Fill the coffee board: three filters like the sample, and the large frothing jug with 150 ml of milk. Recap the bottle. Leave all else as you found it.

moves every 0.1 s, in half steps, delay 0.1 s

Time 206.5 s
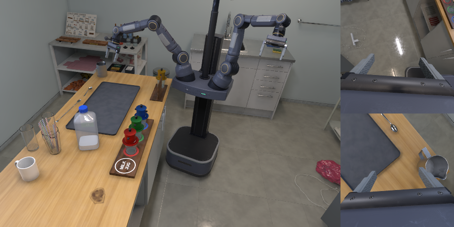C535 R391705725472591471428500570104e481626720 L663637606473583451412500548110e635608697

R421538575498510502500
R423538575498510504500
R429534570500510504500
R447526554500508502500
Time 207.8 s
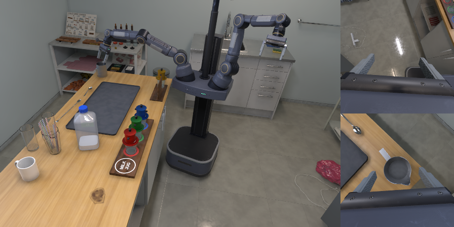C535 R368717748468591473436500576104e459656733 L663637606474583451412501548110e635608697

hold
hold
hold
R500512498
R498528498
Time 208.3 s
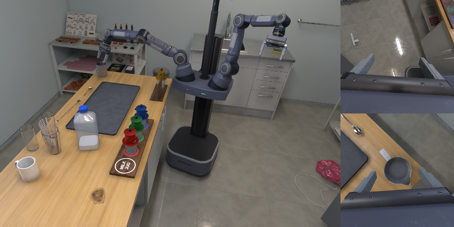C535 R368717747468591473436500576104e459656733 L663637606474583451412501548110e635608697

R497546496
R495554495
R497546496
R498532498
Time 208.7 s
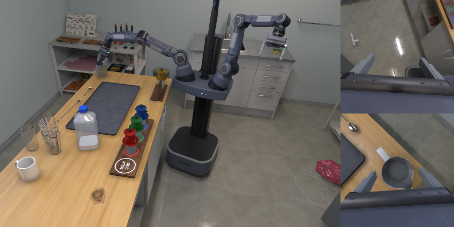C535 R366725747468591473435500576104e457660733 L663637606474583451412501548110e635608697

hold
R502502500
hold
R502498500500500500474
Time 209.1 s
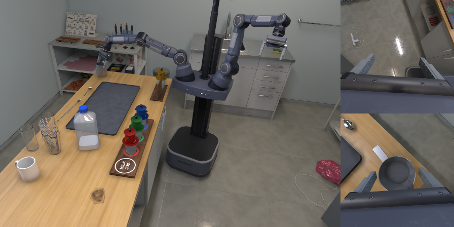C535 R366730746468591473436500576104e456662733 L663637606474583451412501548110e635608697

hold
hold
hold
hold
hold
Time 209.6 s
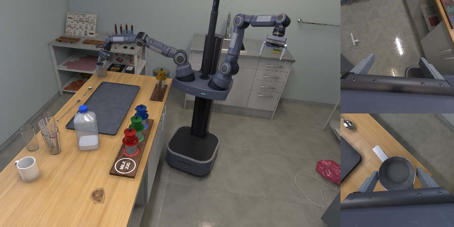C535 R366730746468591473436500576086e456662733 L663637606474583451412501548110e635608697

hold
hold
R502488498
R502474498e501494494
R509464493e506480487
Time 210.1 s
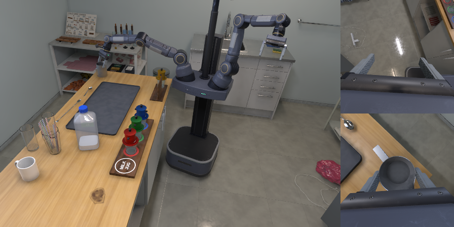C535 R366729746468591473436500576083e456662733 L663637606474583451412501548110e635608697

R525464479500496500500
R545468459500492500500
R567472442500488500500
R581476429500486500500
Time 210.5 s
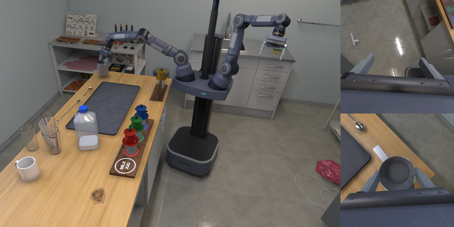C535 R372723741469591472433500574083e459653728 L663637606474583451412501548110e635608697

R588476422500484500500
R588476422500484500500
R588476420498484500500
R588476422498484498500e566436484
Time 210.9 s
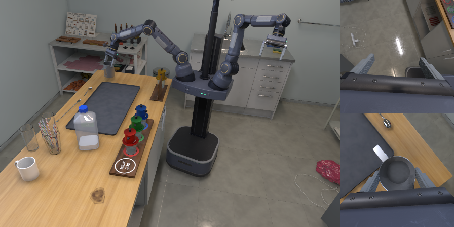C535 R389719725471591469425499567083e472635721 L663637606474583451412501548110e635608697

R588476422500484498500
R586478424500484500500
R583478427500486500500
R572480438498488500500
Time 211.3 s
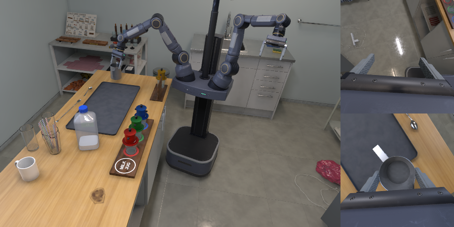C535 R407715709475591466418499558083e486622719 L663637606474583451412501548110e635608697

R552484456498490498500
R529490475
R511494489500498500500
hold
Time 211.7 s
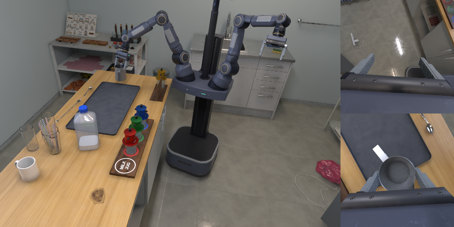C535 R416712701478591464415500553083e494617722 L663637606474583451412501548110e635608697

R502498502
hold
B501501499
B504503498
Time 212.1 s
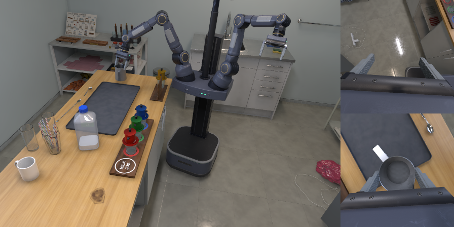C535 R416712700477591464415500553083e495616722 L663637606474583451412501548110e635608697

B509506495
B514510491
B518514488
B522517486
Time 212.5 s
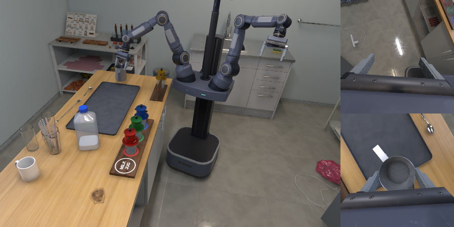C535 R416712699477591465416500555083e496616720 L662637600473583451413501550110e636608693

B527520483
B532524479
B536527477
B539529475
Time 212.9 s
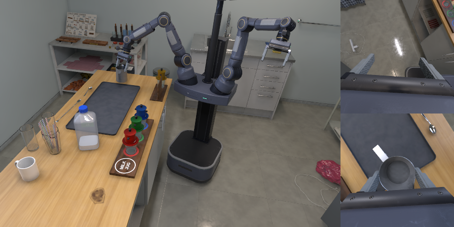C535 R419712694475591466419500559083e499616711 L659637582470583453416501554110e638608677

B543531473
B547534470
B549536469
B552538467
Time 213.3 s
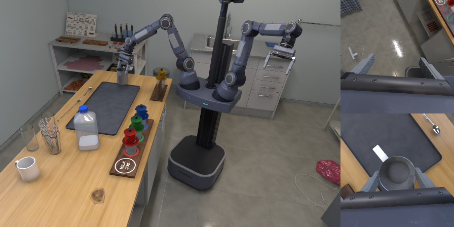C535 R422712685472591468424500565083e503616696 L652637554466583455421501561110e639608652

B556540464
B558541463
B560543462
B562544461
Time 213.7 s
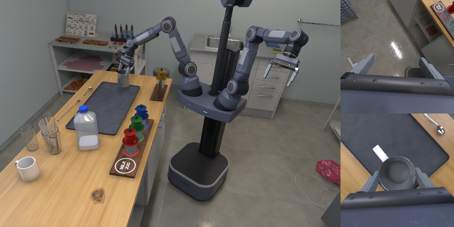C535 R425712674469591471432500573083e507616678 L640637521462583459427501569110e637608620

B562545461
B563545460
B565546459
B564545460
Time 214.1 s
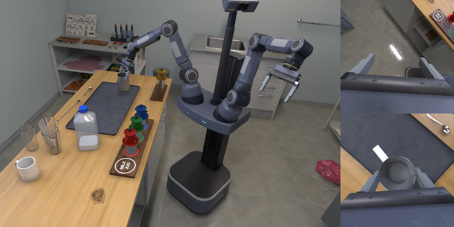C535 R427712662466591475440500580083e508616656 L624637484457583464436501576110e632608584

B563545460
B562545460
B562545461
B561544462
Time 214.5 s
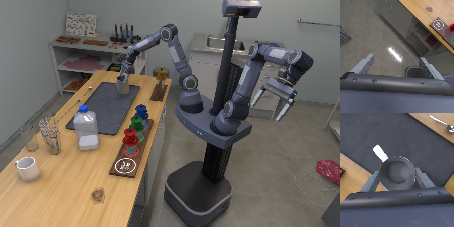C535 R428712649463591479450500587083e508616634 L602637451454583469445501583110e622608548

B558541464
B556540465
B555539465
B551537467
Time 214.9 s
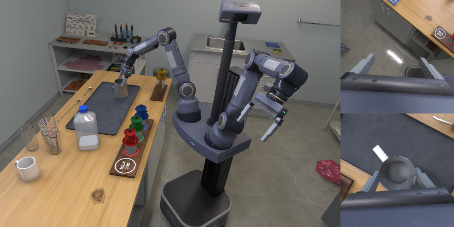C535 R426712637461591483459500591083e505616613 L580637421451583474454501589110e609608516

B548535469
B543532472
B540529475
B537527476
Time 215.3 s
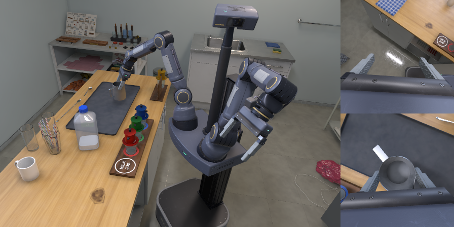C535 R425712627460591486467500594083e501616597 L559637399449583478462500592110e596608490

B532524480
B528521482
B523517485
B520514487
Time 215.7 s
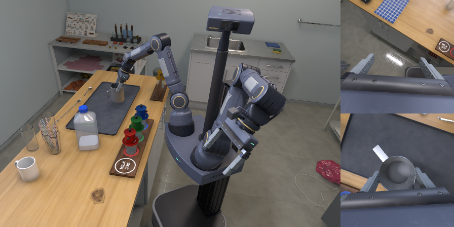C535 R423712621459591489473500596083e497616586 L544638386447583481467500594110e585608473

B515511490
B510508494
B505504497
hold
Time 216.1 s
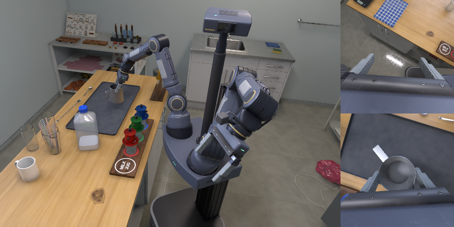C535 R422712618459591490475500597083e495616581 L537638380447583483469500595110e580608466

hold
hold
hold
R502496496
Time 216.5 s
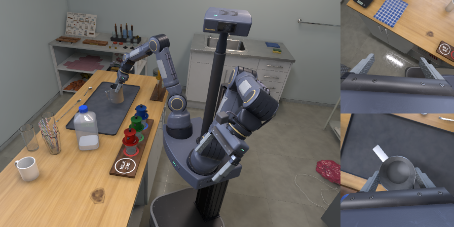C535 R422712619459591490475500597083e495616580 L537637380447583482469501595110e579608465

R500496484500502500500
R498496466
R496496435500506500500
R495496411500508500500
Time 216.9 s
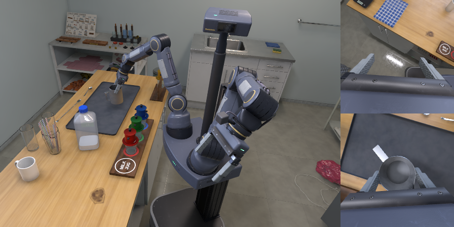C535 R422712614459591490476500597083e496615579 L537637380447583482469501595110e579608465

R492496394500508500500
R493496390500508500500
R495494391498508500500
R499494391498508502500
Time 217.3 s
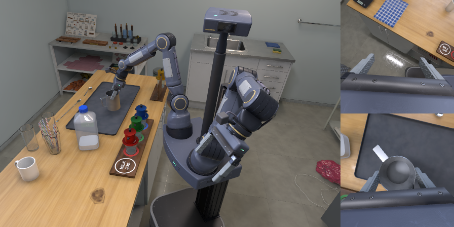C535 R420712593459591493482499598083e503612577 L537637380447583482469501595110e579608465

R509494388
R523496392
R534494401
R540496418498498500500
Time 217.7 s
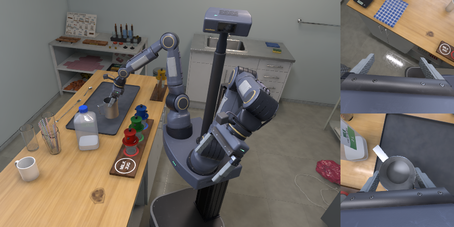C535 R423711570458590494485500599083e509611577 L537637380447583482469501595110e579608465

R538496438
R532496449500496498500
R534496438500492498500
R536496418500488500500
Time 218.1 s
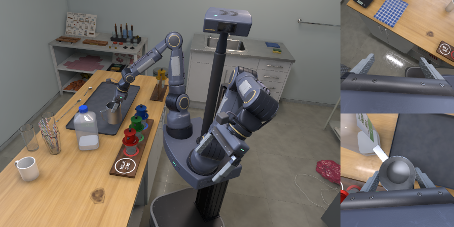C535 R430711557459591493483500598083e514611580 L537637380447583482469500595110e579608465

R532498397500486500500
R521498394500484500500
R506498386498482500500
R495498389498480500500
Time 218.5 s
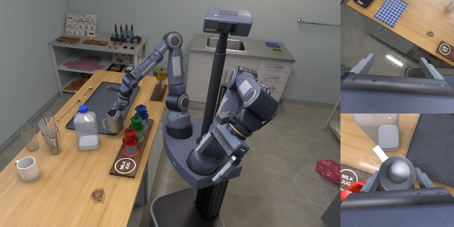C535 R435711536460591489472499596083e512611579 L537637380447583482469500595110e579608465

R489498386500478500500
R487498388500478500500e456496428
R487498388498480502500e460500427
R489496388498480502500
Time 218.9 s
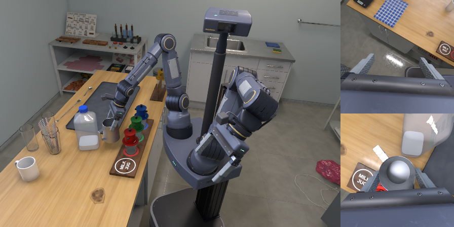C535 R433711513462591483458500591083e503610566 L537637380447583482469500595110e579608465

R497498391500480500500
R508498396500480500500
R535500409500484502500
R559502430498490502500
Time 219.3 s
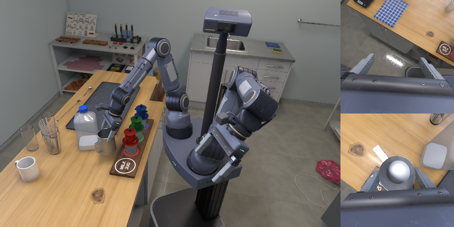C535 R433711490465591478446500584083e496611552 L537638380447583483469500595110e579608465

R580502453498494500500
R586504472
R585506484
R576510489
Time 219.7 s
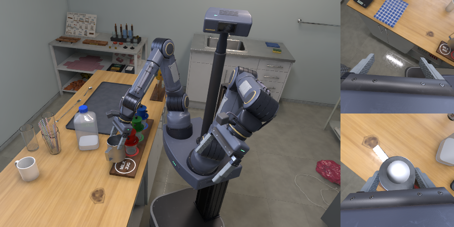C535 R448712481465591476443500582083e500610547 L537637380447583483469500595110e579608465

R551518494
R527526497
R508520501
hold
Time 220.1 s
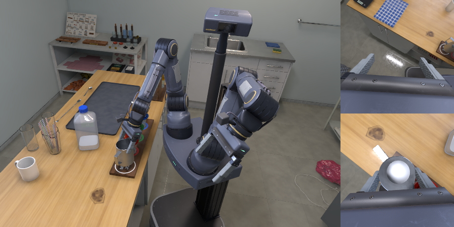C535 R458716479465591476443500582083e505609544 L537638380447583483469500595110e579608465

hold
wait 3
R500498504
R500500504
hold
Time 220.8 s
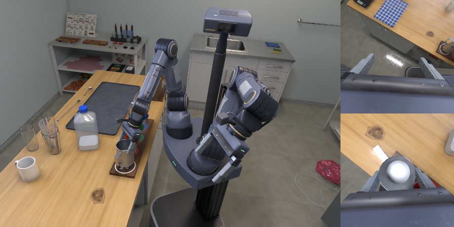C535 R457717479465591476443500582083e504609543 L537638380447583483469500595110e579608465

hold
hold
R502506500
R500516500
R500530498
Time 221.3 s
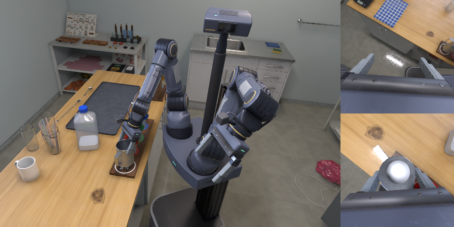C535 R457717479465591476443500582083e504609543 L537637380447583483469500595110e579608465

R498536498
R500530500
R500520502502500500515
R502508502
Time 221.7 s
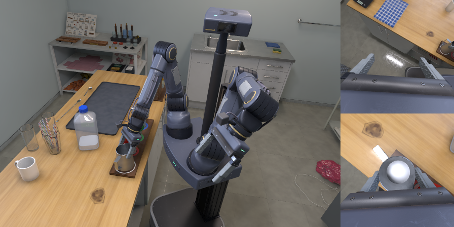C535 R457724479465591476443500582083e503611536 L537638380447583483469500595110e579608465

hold
hold
R500496502
R500484502
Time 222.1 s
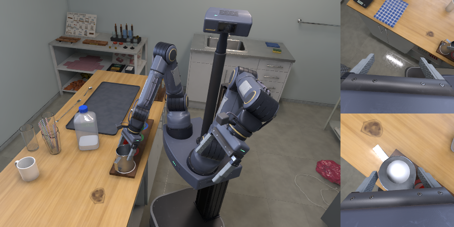C535 R457726479465591477443499582098e503611534 L537638380447583483469500595110e579608465

R500468502
R500454504
R495446507500502498464
R475448523501508494500
